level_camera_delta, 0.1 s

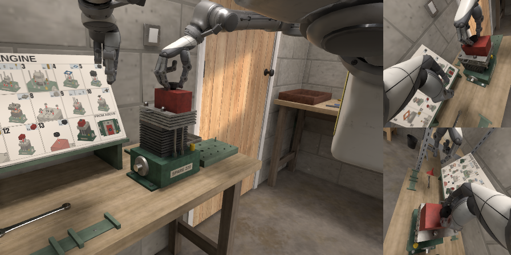R -49 101 782, 1 100 0, -95 2 -31, 27, tips 15 29 134, 27 72 136, 6 73 135, -11 43 66. L -187 71 607, 1 100 0, 20 0 -98, 11, tips 15 -31 134, 17 -70 136, 7 -47 80, -11 -44 71. Base. Camera 422, 2 29 96, 100 -6 0

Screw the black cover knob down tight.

R500500501500552501485t501513496i498490497m500491497r500501497 L500500501500500500501t499500500i500500500m500500500r500500500 B500500500
